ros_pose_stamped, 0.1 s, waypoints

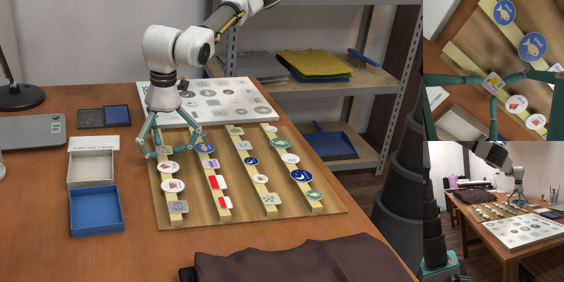R 634 -152 2, 0 0 -100, -20 98 0, 47, tips 0 -30 168, 26 15 167, -26 15 167. Base. Camera 820 834 636, -26 -83 -50, -96 27 6
pose: {position: {x: 0.6340, y: -0.1523, z: 0.0020}, orientation: {x: 0.099, y: -0.995, z: 0.000, w: 0.002}}
gripper: {position: 0.0475}
thumb: {thumb_x: 0.0000, thumb_y: -0.0300, thumb_z: 0.1677}
index: {index_x: 0.0264, index_y: 0.0151, index_z: 0.1674}
middle: {middle_x: -0.0261, middle_y: 0.0149, middle_z: 0.1673}
base: {forward: 0.0000, left: 0.0000, turn_left: 0.000}

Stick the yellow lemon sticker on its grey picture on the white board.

pose: {position: {x: 0.6340, y: -0.1518, z: 0.0010}, orientation: {x: 0.099, y: -0.995, z: 0.000, w: 0.001}}
gripper: {position: 0.0462}
thumb: {thumb_x: 0.0000, thumb_y: -0.0275, thumb_z: 0.1677}
index: {index_x: 0.0245, index_y: 0.0142, index_z: 0.1674}
middle: {middle_x: -0.0242, middle_y: 0.0139, middle_z: 0.1673}
